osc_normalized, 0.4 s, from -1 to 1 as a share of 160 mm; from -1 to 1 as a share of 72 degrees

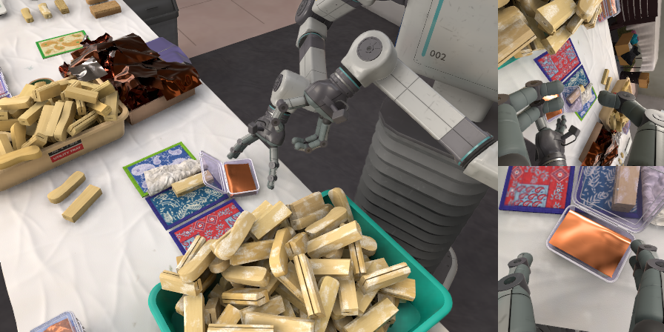R 383 -368 845, 54 -9 -84, -17 -99 0, 126, tips 0 -75 146, 12 72 147, -12 74 147. L 442 -239 1066, 63 -38 -68, 40 -58 71, 40, tips 0 29 130, 12 -28 131, -12 -28 131. Camera 986 81 1641, -55 -42 -72, -61 79 1

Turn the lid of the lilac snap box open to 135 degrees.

[0.073, -0.052, 0.051, -0.001, 0.012, -0.158, -1.00, 0.000, 0.000, 0.000, 0.000, 0.009, -0.005, 0.000, 0.000, 0.000, -0.002, 0.002, 0.001, 0.000, 0.000, 0.000, 0.38, 0.000, 0.000, 0.000, 0.000, 0.000, 0.000, 0.000, 0.000, 0.000]
